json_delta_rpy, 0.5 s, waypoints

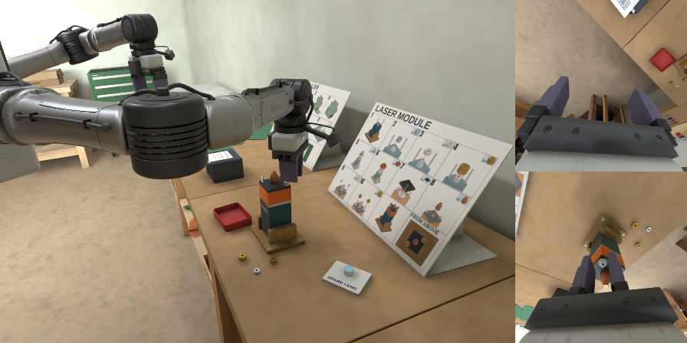R 444 -572 182, 0 0 -100, -97 -26 0, 24. L 441 -81 331, 0 0 -100, 0 -100 0, 94. Base. Camera -128 -963 495, 69 60 -40, 63 -77 -6

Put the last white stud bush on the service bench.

{"right": {"position": {"x": -0.4, "y": 1.0, "z": -16.7}, "grip": 0.09}, "left": {"position": {"x": 0.0, "y": 0.1, "z": -0.1}}}
